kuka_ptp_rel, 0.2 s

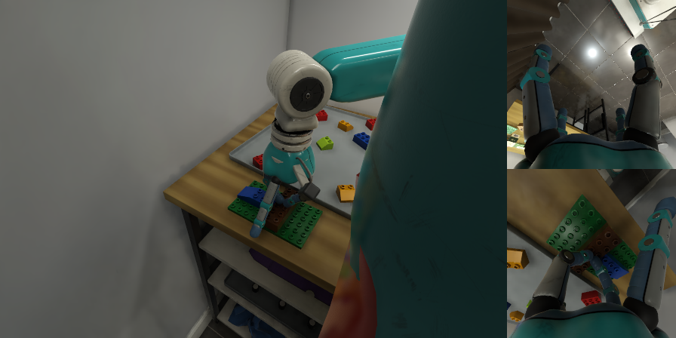R joints -6 58 -30 125 44 -83 46, 236 -361 43, 0 0 -100, 100 -4 0, 0, tips 0 -6 122, 94 0 111, 0 6 122, -93 0 111. L joints -55 49 40 137 -113 93 -88, 98 518 185, 0 0 -100, 0 -100 0, 126, tips 0 73 123, 73 0 123, 0 -73 123, -73 0 123. Torso joints 590. Base. Head -58 40. Camera 120 -72 374, 41 -65 -64, -85 -53 0

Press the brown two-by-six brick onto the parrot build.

R: PTP_REL {A1 0.05, A2 -0.25, A3 -0.24, A4 -0.33, A5 -0.26, A6 0.16, A7 -0.08}
R: GRIP(6.4)
R: SET_thumb({thumb_x 0.0, thumb_y -1.0, thumb_z 1.2})
R: SET_middle({middle_x 0.0, middle_y 2.1, middle_z 0.8})
L: PTP_REL {A1 0.06, A2 0.06, A3 0.00, A4 0.04, A5 0.03, A6 0.07, A7 0.10}
